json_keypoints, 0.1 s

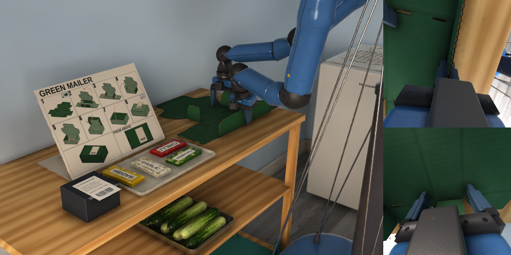R 611 -81 15, 0 0 -100, 100 4 0, 92. L 435 -2 19, 1 -34 -94, -100 0 -1, 7. Base. Camera -524 1486 731, 59 -70 -39, -77 -64 0
{"right": {"points": [610.7, -81.3, 134.9, 555.2, -82.9, 14.7, 666.9, -78.6, 15.1]}, "left": {"points": [433.9, 38.6, 131.6, 421.6, -2.3, 18.6, 448.8, -2.3, 18.9]}, "base": [0.0, 0.0, 0.000]}

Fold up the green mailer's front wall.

{"right": {"points": [605.5, -83.0, 138.6, 548.4, -85.6, 18.7, 662.3, -80.5, 18.6]}, "left": {"points": [434.7, 39.4, 118.4, 422.2, -1.7, 5.7, 447.0, -1.5, 5.6]}}
